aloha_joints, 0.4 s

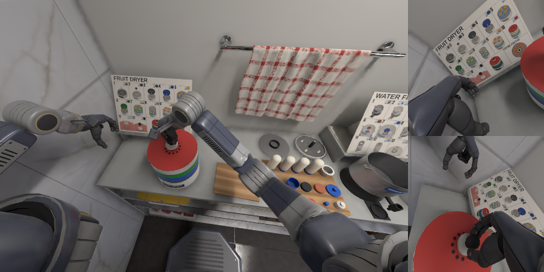R joints -19 55 -36 85 29 -91 11, 445 172 1064, 0 0 -100, 60 80 0, 26, tips 14 26 124, 24 67 126, 7 67 125, -11 43 56, -22 42 51. L joints 96 85 -83 110 77 -62 18, 428 414 1073, 0 0 -100, -100 -7 0, 69, tips 15 -5 124, 24 -88 125, 6 -89 125, -10 -40 66, -21 -39 59. Torso joints 645. Base. Head 5 50. Camera 109 9 1502, 64 6 -77, 9 -100 0
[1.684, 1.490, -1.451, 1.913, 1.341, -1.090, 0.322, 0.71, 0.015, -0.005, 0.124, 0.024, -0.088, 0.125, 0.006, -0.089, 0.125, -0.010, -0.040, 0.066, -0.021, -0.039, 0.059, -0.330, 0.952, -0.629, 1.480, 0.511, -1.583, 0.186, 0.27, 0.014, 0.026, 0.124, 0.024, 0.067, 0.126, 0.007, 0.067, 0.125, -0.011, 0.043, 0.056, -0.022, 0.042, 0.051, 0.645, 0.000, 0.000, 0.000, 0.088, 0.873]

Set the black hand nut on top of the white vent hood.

[1.682, 1.490, -1.451, 1.912, 1.340, -1.090, 0.323, 0.72, 0.015, -0.005, 0.124, 0.024, -0.089, 0.125, 0.006, -0.089, 0.125, -0.010, -0.040, 0.065, -0.021, -0.039, 0.059, -0.551, 1.001, -0.653, 1.391, 0.023, -1.868, 0.963, 0.12, 0.016, 0.036, 0.122, 0.023, 0.060, 0.124, 0.006, 0.062, 0.124, -0.011, 0.043, 0.056, -0.022, 0.042, 0.051, 0.645, 0.000, 0.000, 0.000, 0.090, 0.870]
